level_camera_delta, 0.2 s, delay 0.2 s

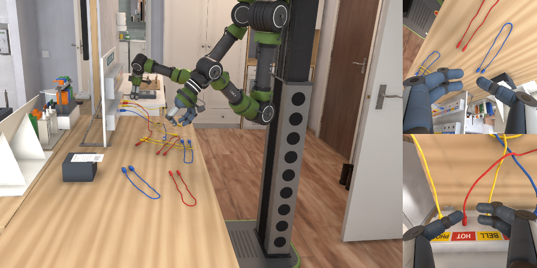R -367 491 2075, -15 99 -2, 19 1 -98, 21, tips 0 -19 130, 12 19 131, -12 19 130. L -68 396 1295, -25 94 24, -69 0 -72, 20, tips 0 19 130, 12 -18 131, -12 -18 130. Base. Camera 1429, 1 31 95, 100 -5 0

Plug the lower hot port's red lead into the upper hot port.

R561498401500474498499t500500499i500500500m500500500 L500500500500500500501t500501500i500500500m500500500
